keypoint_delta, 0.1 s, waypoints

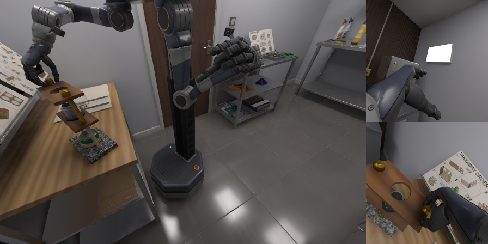R -572 205 568, -2 100 0, -46 -1 -89, 32, tips 15 23 124, 24 70 125, 6 70 125, -10 40 62, -21 39 57. L 48 104 317, -85 26 -45, -18 67 72, 96, tips 15 12 123, 21 -106 124, 4 -106 125, -13 -107 122, -28 -104 102. Base. Camera 1385, -3 62 78, 100 5 0

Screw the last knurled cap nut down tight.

R498500499480499508528499488t500500500i500500500m500500500r500500503l501500501 L500500498501500504499502502 B500500500
